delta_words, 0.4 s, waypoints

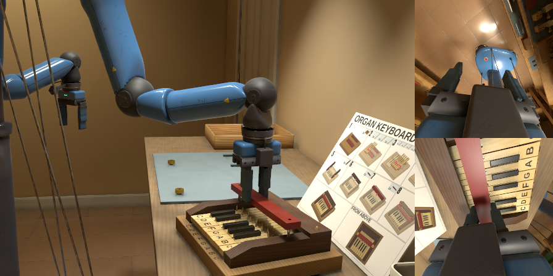R 113 340 970, 0 100 0, -93 0 -36, 31. L -481 315 1632, 0 100 0, 82 0 -58, 94. Base. Camera 1300, 0 21 98, 100 -2 0

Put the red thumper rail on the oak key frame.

R down 9 tipaway 0 close 31 B500500500
